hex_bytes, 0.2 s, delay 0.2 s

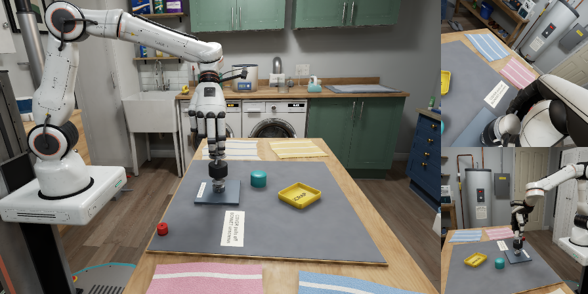R -21 290 781, -2 100 1, -1 1 -100, 33, tips 22 35 177, 34 91 179, 8 90 177, -14 58 84, -30 57 76. Camera 1331, -1 35 94, 100 3 0

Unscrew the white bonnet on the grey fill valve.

8048037FD7F780A3A4DCC8008008008008008008008008008008008007FC8067F4
